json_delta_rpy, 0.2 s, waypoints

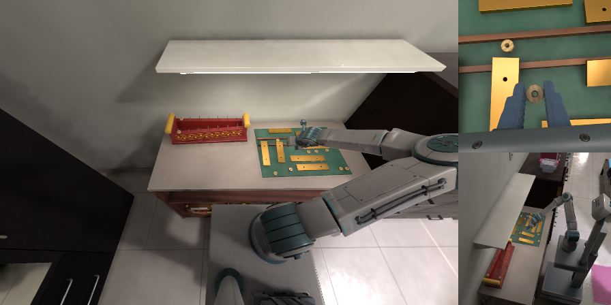R 536 -202 82, 51 2 -86, 5 -100 1, 20. Base. Camera -5 150 775, 57 0 -82, 1 -100 0

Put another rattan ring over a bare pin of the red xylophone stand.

{"arm": {"position": {"x": 3.8, "y": 38.0, "z": 34.9}, "rotation": {"roll": 0.0, "pitch": 0.1, "yaw": 0.0}, "grip": 0.15}}
